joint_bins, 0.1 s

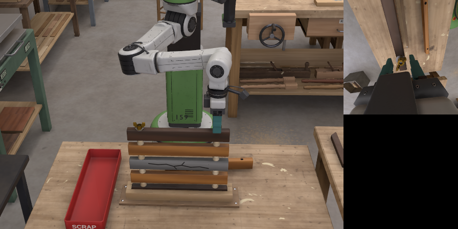R joints 30 87 -81 109 90 -99 170, 832 144 1071, 0 0 -100, -100 2 0, 47. Torso joints 455. Base. Camera 2206 86 1967, -85 -6 -53, -6 100 -2

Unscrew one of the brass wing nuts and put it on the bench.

128 128 128 128 128 128 128 19 128 128 128 128
